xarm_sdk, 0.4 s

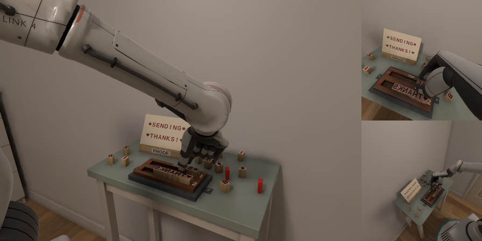R 523 82 879, -15 38 -91, 93 37 0, 12, tips 22 43 177, 23 90 178, 9 64 89, -14 60 79, -31 60 72. Base. Camera 115 -397 1238, 60 73 -33, 77 -64 -3
arm.set_servo_cartesian([523.3, 82.3, 879.4, -179.9, -23.9, 111.7])
arm.set_gripper_position(78)
arm.move_thumb(21.9, 43.3, 176.8)
arm.move_index(22.5, 90.5, 178.4)
arm.move_middle(9.4, 63.6, 89.5)
arm.move_ring(-14.2, 60.4, 79.5)
arm.move_little(-31.4, 59.7, 72.4)
base.move(0.0, 0.0, 0.0)

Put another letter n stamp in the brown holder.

arm.set_servo_cartesian([550.8, 84.8, 903.0, -180.1, -19.1, 114.5])
arm.set_gripper_position(136)
arm.move_thumb(21.8, 36.5, 176.8)
arm.move_index(21.5, 96.2, 178.4)
arm.move_middle(9.4, 61.9, 98.8)
arm.move_ring(-14.1, 56.9, 91.3)
arm.move_little(-30.0, 56.3, 80.1)
